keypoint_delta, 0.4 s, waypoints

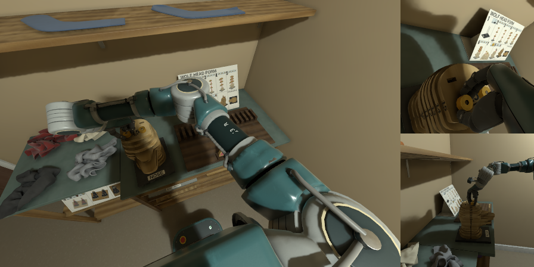R -308 447 332, 1 100 -1, 40 1 91, 23, tips 13 27 124, 24 65 125, 6 65 125, -10 41 57, -22 41 51. Base. Head -20 53. Camera 720, 0 80 60, 100 0 0

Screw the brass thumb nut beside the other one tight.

R500500500534499497464499508t501497500i500502500m500501499r500500500l500500500 B500500500 E500500
